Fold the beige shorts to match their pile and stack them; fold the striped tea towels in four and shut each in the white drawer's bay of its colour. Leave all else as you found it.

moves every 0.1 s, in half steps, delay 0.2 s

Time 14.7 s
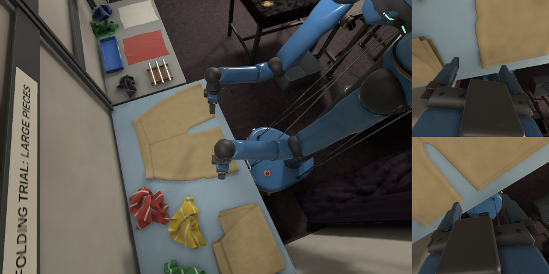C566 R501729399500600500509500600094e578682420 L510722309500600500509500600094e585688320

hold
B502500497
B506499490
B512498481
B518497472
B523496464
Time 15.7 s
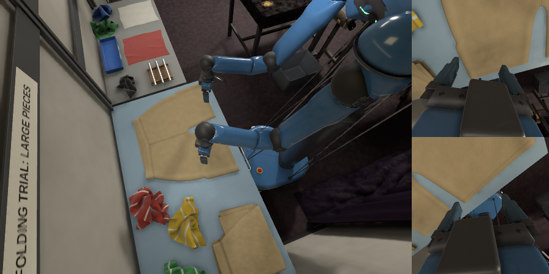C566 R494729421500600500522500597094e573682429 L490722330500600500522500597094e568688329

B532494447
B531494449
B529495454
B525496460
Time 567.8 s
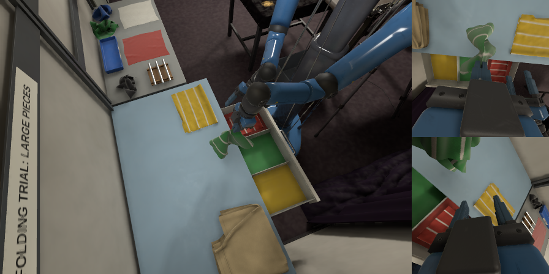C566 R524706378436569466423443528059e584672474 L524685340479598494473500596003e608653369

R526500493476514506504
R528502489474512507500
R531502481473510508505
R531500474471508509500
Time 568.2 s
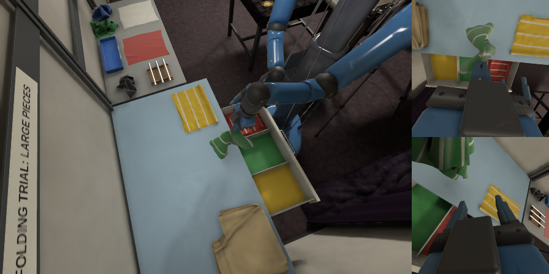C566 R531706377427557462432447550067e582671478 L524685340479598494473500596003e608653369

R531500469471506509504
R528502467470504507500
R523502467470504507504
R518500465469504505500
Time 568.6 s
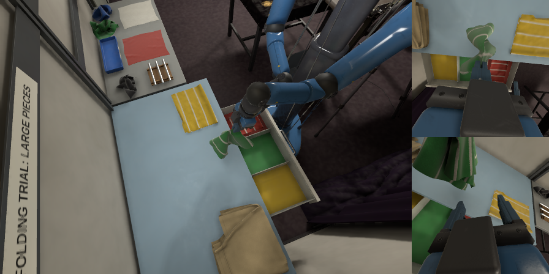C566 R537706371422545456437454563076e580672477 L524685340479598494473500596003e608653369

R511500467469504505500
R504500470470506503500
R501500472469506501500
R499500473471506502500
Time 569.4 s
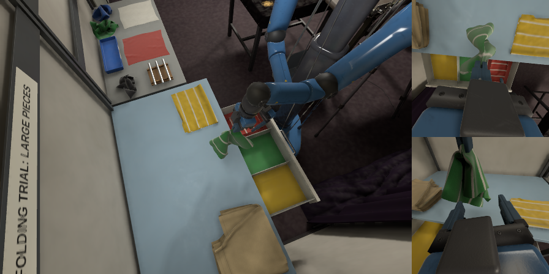C566 R540707358416518449446486583080e580673465 L524685340479598494473500596003e608653369

R499500485484504500500
R500500491489504501500
R501500493494502501500
hold
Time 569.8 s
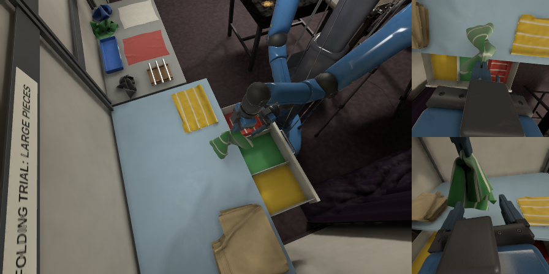C566 R539707353414511450449498586083e580673458 L524686340479598494473500596003e608653369

hold
hold
R498498501500498500491
R498498501500496500482
R498500501500494500500
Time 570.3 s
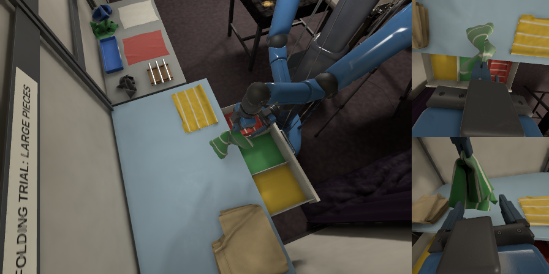C566 R539707353414510450450500586083e581673457 L524685340479598494473500596003e608653369

R498500501500492500480
R496500500499490498500
R494500497499488498492
R491500496500488500500
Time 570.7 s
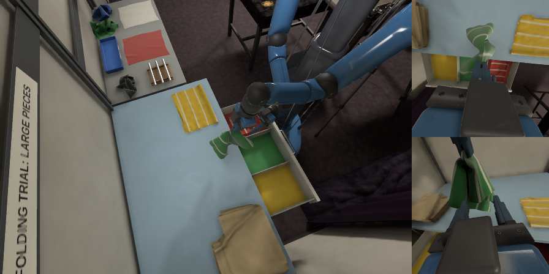C566 R539707353416510446446500584056e580673459 L524686340479598494473500596003e608653369

R489498497500488500496
R489498497500488500500
R489500497500490500500
R487500493500490500500
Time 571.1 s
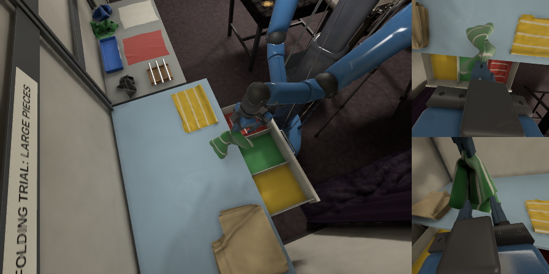C566 R537707352421511439439500579044e580673463 L524685340479598494473500596003e608653369

R485500490500490500500
R481500485500490500500
R478500480500492500500
R479500477500494500500
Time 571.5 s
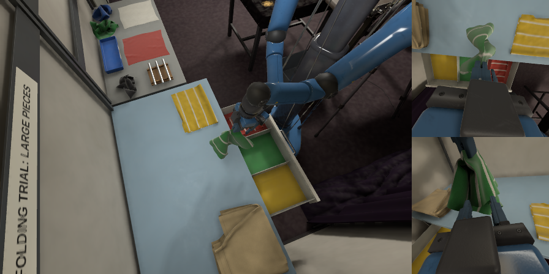C566 R534707350427511433433500574044e580673465 L524685340479598494473500596003e608653369

R479502477
R481502481
R484500484
R487502489
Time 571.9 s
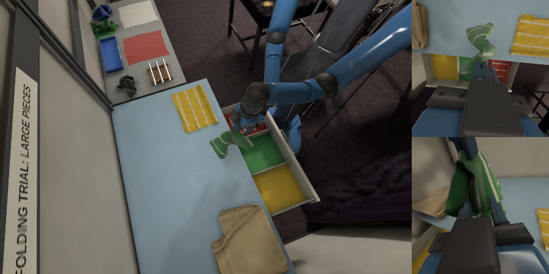C566 R529707346430511430429500571044e580673461 L524685340479598494473500596003e608653369

R488500491
R492500493
R495500496
hold
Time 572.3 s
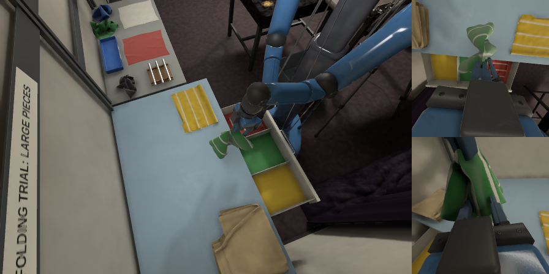C566 R526707342430511430429500571044e580673458 L524685340479598494473500596003e608653369

hold
hold
hold
hold
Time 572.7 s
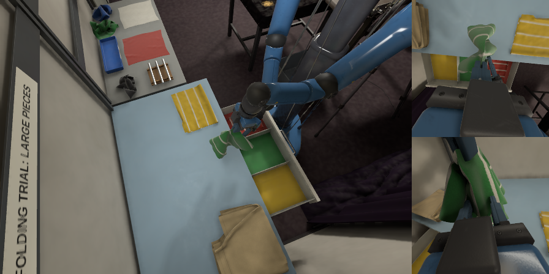C566 R525707342430511430429500571044e579673457 L524686340479598494473500596003e608653369

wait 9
R502500499500500500494
hold
R500498500500500500492
R499498498
R500500500500500500495
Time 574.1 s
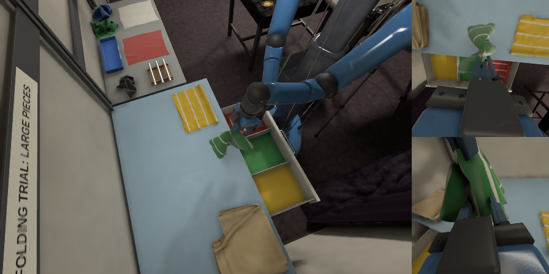C566 R525708342430511430429500571042e579673457 L524685340479598494473500596003e608653369

R500500500
R499500498500500500493
R500498496
R500498496500500500494
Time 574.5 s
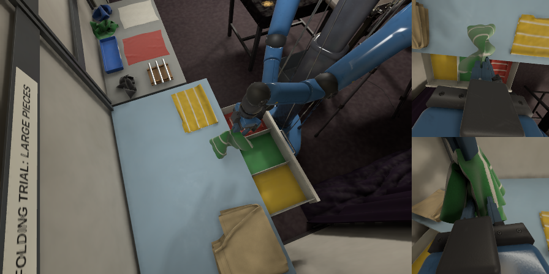C566 R525708342430511430429500571031e579673457 L524685340479598494473500596003e608653369

R500500496
R500500496500500500495
hold
R501498497
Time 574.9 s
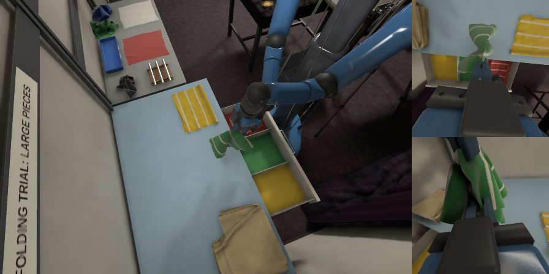C566 R525707341430511430429500571018e579673456 L524685340479598494473500596003e608653369

hold
R499500498
R499500498
hold
